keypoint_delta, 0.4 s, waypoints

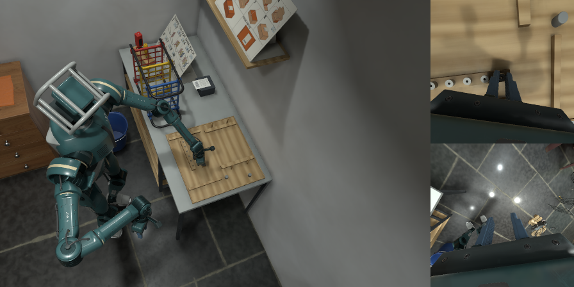R -121 1488 376, -1 96 -27, -28 -26 -93, 36. L 181 1815 903, 30 95 2, 7 0 -100, 14. Base. Camera 1854, 12 86 50, 99 -14 0

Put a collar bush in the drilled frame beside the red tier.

R500500500 L500447525496501519496501491 B500500500
